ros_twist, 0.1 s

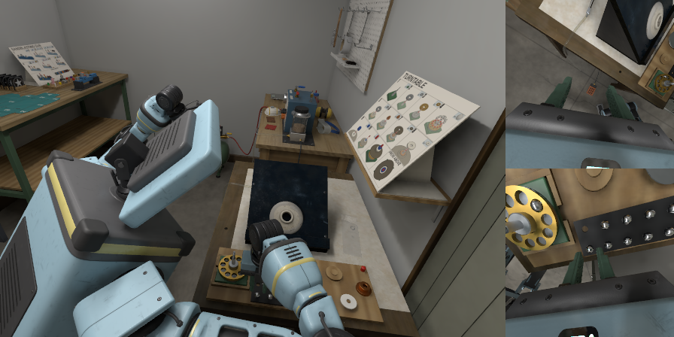R 398 -229 59, -1 0 -100, 71 -71 0, 26. L 484 272 280, 38 -19 -91, -42 -91 1, 65. Base. Camera 26 -569 756, 58 64 -51, 77 -63 8

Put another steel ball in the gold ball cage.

right_twist: {linear: {x: 0.013, y: 0.003, z: -0.081}, angular: {x: 0.00, y: 0.00, z: 0.00}}
right_gripper: {position: 0.026}
left_twist: {linear: {x: 0.000, y: 0.000, z: 0.000}, angular: {x: 0.00, y: 0.00, z: 0.00}}
left_gripper: {position: 0.065}
cmd_vel: {linear: {x: 0.000, y: 0.000}, angular: {z: 0.00}}
